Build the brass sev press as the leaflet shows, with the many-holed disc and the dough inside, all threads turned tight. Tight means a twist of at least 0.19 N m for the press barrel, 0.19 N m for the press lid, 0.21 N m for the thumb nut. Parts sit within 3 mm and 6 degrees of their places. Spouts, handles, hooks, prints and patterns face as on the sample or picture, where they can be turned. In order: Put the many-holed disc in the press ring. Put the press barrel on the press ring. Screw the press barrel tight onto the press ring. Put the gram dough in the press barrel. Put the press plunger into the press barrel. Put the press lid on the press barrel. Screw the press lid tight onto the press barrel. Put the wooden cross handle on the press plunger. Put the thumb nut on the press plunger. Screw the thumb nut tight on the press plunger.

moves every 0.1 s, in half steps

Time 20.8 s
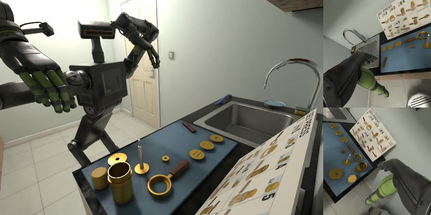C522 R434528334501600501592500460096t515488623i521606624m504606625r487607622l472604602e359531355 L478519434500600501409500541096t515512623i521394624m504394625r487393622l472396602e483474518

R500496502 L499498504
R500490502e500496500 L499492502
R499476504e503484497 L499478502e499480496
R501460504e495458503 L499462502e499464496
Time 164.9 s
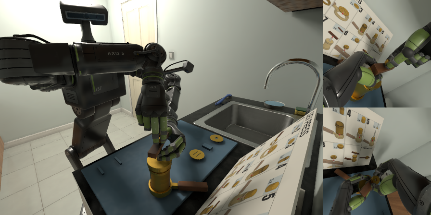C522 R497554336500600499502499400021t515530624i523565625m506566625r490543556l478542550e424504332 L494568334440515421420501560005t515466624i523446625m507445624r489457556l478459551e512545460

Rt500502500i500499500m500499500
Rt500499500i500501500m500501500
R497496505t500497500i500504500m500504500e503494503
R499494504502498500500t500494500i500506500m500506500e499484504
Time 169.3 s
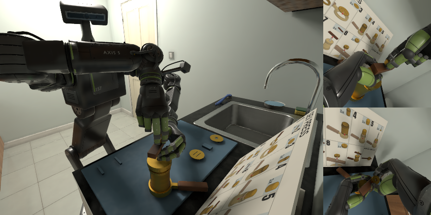C522 R497554336500600499510499401020t515530624i523564625m506564625r490541557l478542551e422502331 L495568333440515421420501561005t515466624i524446625m507445624r489457556l478459551e512545459

R497496503500520500500
hold
hold
R497498503t500510498i499495499m500495499
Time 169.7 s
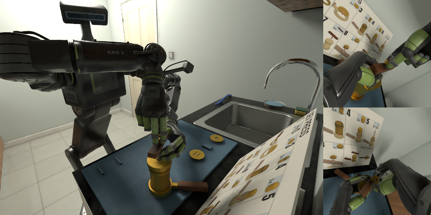C522 R497554336500600499501499400020t515530624i523565625m506564625r490542556l478542551e424502333 L494568333440515421420501560005t515466624i524446625m507445624r489457556l478459551e512544459

R499498502t500501500i500499500m500499500
Rt500498500i500502500m500502500
Rt500496500i500504500m500504500
Rt500493500i500508500m500508500r500499502l500499501
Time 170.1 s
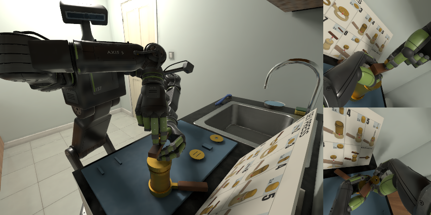C522 R497554336500600499501499400026t515526624i524567625m506567625r490542556l478542551e424502333 L494568334440515421420501560005t515465624i524446625m507445624r489457556l478459551e512545459

Rt500493500i500508500r501497503l501498505
Rt500495500i500504500r500499506l500499504
Rt500498500l501498504
Rm501500500r500500504l500499504
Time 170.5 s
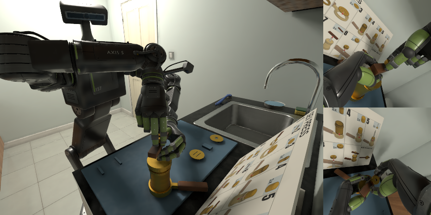C522 R497554336500600500502500400038t515520625i524573625m506573625r490540562l478539556e424502333 L494568333440515421420501560005t515466624i524446625m507445624r489457556l478459551e512545459

Rr500500502l501499504
Rr500500502
R499496502r500500502
R499494504500492500500r500500502l500500501
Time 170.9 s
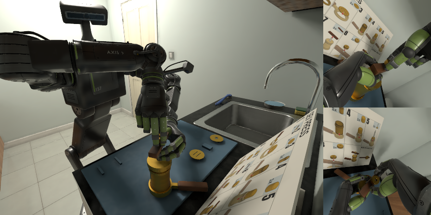C522 R497554336500600500502500400038t515520625i524573625m507573625r490540564l479539559e424502333 L495568333440515421420501560005t515465624i524446625m507445624r489457556l478459551e512545459

R499496504500476500500r500500502
R499498502500452500500
R498498500500428500500 Lt502481494i499505498
R496496501500414500500e431510467
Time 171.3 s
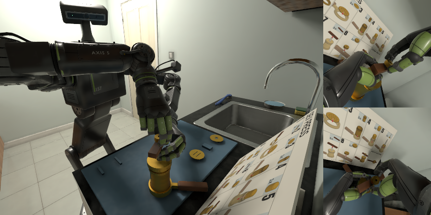C522 R497554336499600500542500409038t515520625i524573625m507573625r490540566l479539559e417503328 L495568333440515421420501560005t516465624i524446625m507445624r489457556l478459551e512545459

R497496503500410500500
R499496502502408500500
R500498502502406500500e439524477
R499498502501408498500
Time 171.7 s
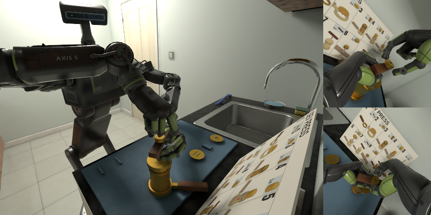C522 R497554336499600500586501449038t515520625i524573625m507573625r490540566l479539559e402507322 L494568333440515421420501560005t516465624i524446625m507445624r489457556l478459551e512545460

R499496502500410498500
R499496502500428498500
R500496502500462498500
hold
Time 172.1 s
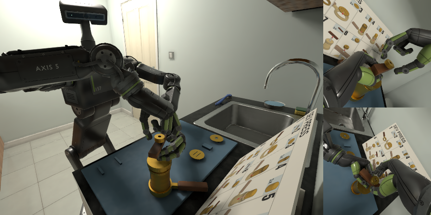C522 R497553336500600499600500496038t515520625i524573625m507573625r490540566l479539559e397511321 L495568333440515421420500560005t516465624i524446625m507445624r489457556l478459551e512545460

hold
R499498504
Rt500511500i500490500m500489500
R499502502t500512500i500489500
R500502502t500503500i500497500m500498500
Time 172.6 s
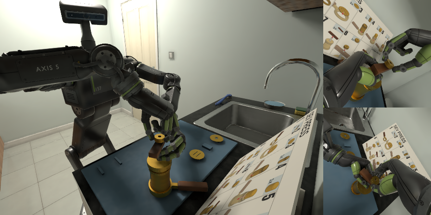C522 R497554336500600500600500496023t515527625i524565625m507565626r490540566l479539559e397511321 L495568333440515421420501560005t516465624i524446625m507445624r489457556l478459551e512545460

Rt501508497i500498499m499498498r500500499l500500499
Rt502516495i499496498m499495497r500500497l501500497
Rt502522493i499491497m499491496
Rr500500497
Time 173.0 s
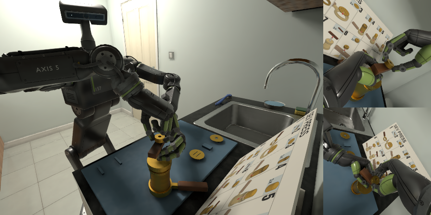C522 R497554336500600499600500496021t515529624i524565625m506565624r490540564l479539557e397511321 L495568333440515421420501560005t516465624i524446625m507445624r489457556l478459551e512545460

Rm500492498r500500497l501501497
R501498504500508500500
R501496504500522500500r500500497
R501498504500544500500t503520494m500492497r500500497l500500498e512482506
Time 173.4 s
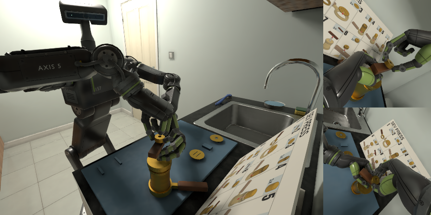C522 R497554336500600500599500489020t514529624i524565624m506564625r490540561l479540554e398511321 L495568333440515421420500560005t516465624i525446625m507445625r489457556l478459551e512545460

R501498504500570500500
R499498504500588500500
R501498504500594500500r500501498l500501498
R501498504498594500500e570474525
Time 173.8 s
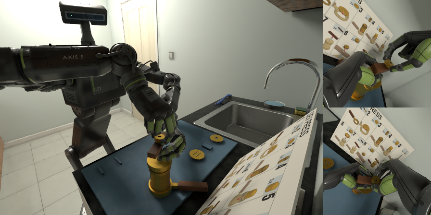C522 R497554336500600501577501436020t514529624i524564624m506564625r490540558l479540553e405506323 L495568334440515421420501560005t516465624i525446625m507445625r489457556l478459551e512545460

R501498504498594500500
R501498504498594500500
R499498504500594502500r499501499l500501499e579488541
R499498504500576502500
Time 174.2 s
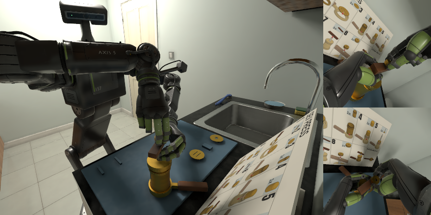C522 R497554336500600501512501401020t515529624i524565624m506564624r490541557l478541551e420502330 L495568334440515421420500560005t516465624i525446625m507445625r489457556l478459551e512545460

R499498504498540500500
Ri498492498r500502499 L497496503
hold
hold
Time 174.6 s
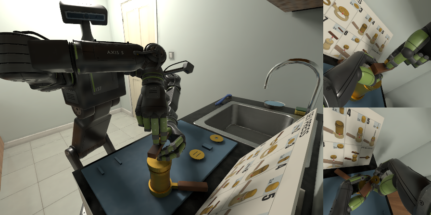C522 R497554336500600500502500400020t515530624i523565625m506564625r490543556l478542550e424502333 L494568334440515421420500560005t516465624i525446625m507445625r489457556l478459551e512545460

Rt501511497i499495499m500495498
Rt500501500i500499500m500499500r500499500
Rt500498500i501502500m500502500
R499496504500498500500t500496500i501504500m500504500
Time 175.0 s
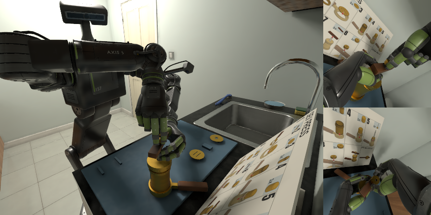C522 R497554336500600500502500400024t514527624i524566625m506566625r490542556l478542550e424502333 L494568334440515421420500560005t516465624i525446625m507445625r489457556l478459551e512545460

R499496504500484500500t500493500i500507500m500507500r500499502l500499501
R499496502500466500500i500507500m500507500r500498506l500498505
R496496501500442500500i500503500m500504500r500499505l500499504
R497496503500420500500t501498500l501498504e437508468
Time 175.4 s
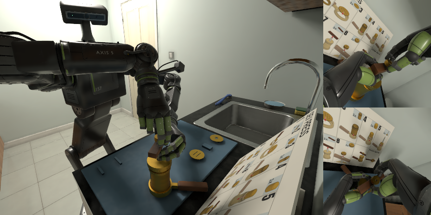C522 R497554336499600500534500406037t514521624i524573625m506573625r490541561l478540554e419502329 L494568334440514421420500560005t516465624i525446625m507445625r489457556l478459551e512545460

R499496502501410498500r500500502l501499504
R499496502501408498500m500500501r500500502l501499504
R499498502500408500500r500500502l500501503e437522476
R499498502500408500500r500500502l500500502 Lt500482493
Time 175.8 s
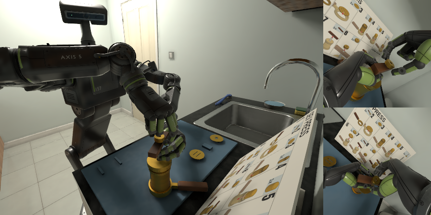C522 R497554336499600500586501449037t515521624i524572625m506573626r490541563l479539558e404506323 L494568334440514421420500560005t516465624i525446625m507445625r489457556l478459551e512545460

R499496502501410498500r500500502
R499496502501416498500r500500502
R500496500500446498500r500500502
R500496502500478498500
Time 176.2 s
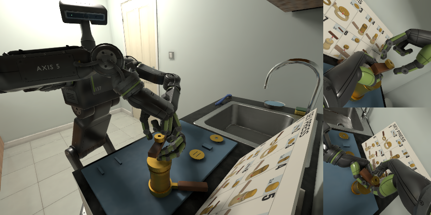C522 R497554336500600500600500495037t515521624i524572625m506573626r490540565l479539559e397511321 L494568334440514421420500560005t516465624i525446625m507445625r489457556l478459551e512545460

hold
hold
R499500502t500505500i500497501m500495500
Rt500512500i500490501m500488500
Rt500508500i500492500m500492499
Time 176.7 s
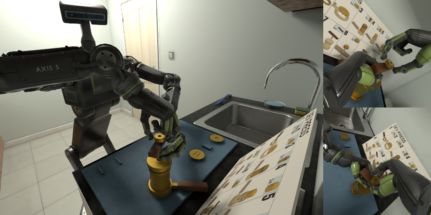C522 R497554336500600500600500496029t515525624i524569626m506568626r490540566l479539559e397511321 L494568334440514421420500560005t516465624i525446625m507445625r489457556l478459551e512545460

Rt500505499i499497499m500497499
Rt501511496i499498498m500497497r500500497l500501498 L497498503
Rt502519494i498494498m500493497l501500497
Rt501519494i499493498m500492497l501501497
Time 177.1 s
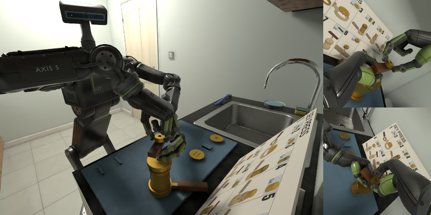C522 R497554336500600500600500496021t516529624i523565625m506565625r490540563l479539557e397511321 L495568334440514421420500560005t516465624i525445625m507445625r489457556l478459551e512545460

R499496504500502500500t501519494i499492498m499491497r500500497l501501497
R501496504500516500500t501519494i499492498m499490497e505488503
R500496502500534500500t501516495i499493498m499492497r500500497l500500498
R499496502498560500500t501513497i499495499m500494498r500500497l500500498
